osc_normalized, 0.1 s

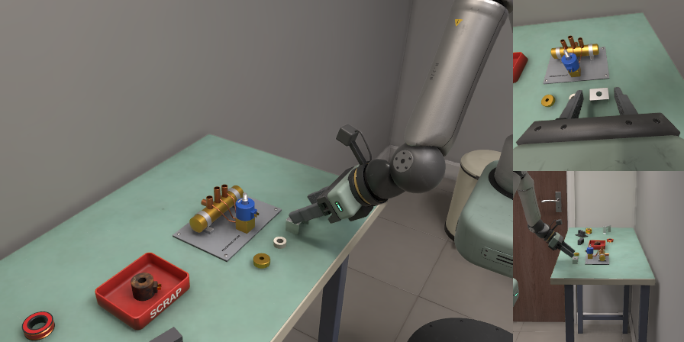R 358 401 53, 78 0 -63, 0 -100 0, 57. Camera 37 1046 560, 47 -71 -52, -83 -55 0

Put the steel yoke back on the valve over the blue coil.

[0.008, -0.002, -0.015, 0.000, 0.000, 0.000, -0.03]
